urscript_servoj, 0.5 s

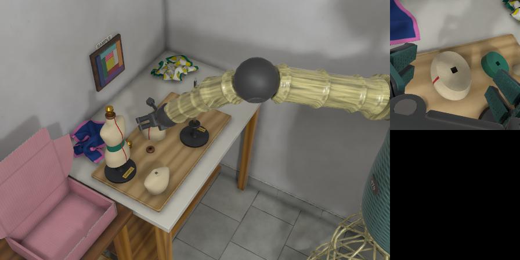R joints 111 -14 -30 88 133 10 113, 889 -478 104, 34 -62 -71, -87 -49 0, 112. Torso joints 715. Base. Camera 695 712 1276, 1 -70 -72, -100 -3 1
servoj([1.9348, -0.2413, -0.5299, 1.5292, 2.3140, 0.1814, 1.9781])
rq_move(0)
set_torso([0.715])
set_base([0.000, 0.000, 0.0000])

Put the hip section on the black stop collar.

servoj([1.8416, -0.2302, -0.5658, 1.4648, 2.3135, 0.1601, 2.0177])
set_base([0.000, 0.000, 0.0001])
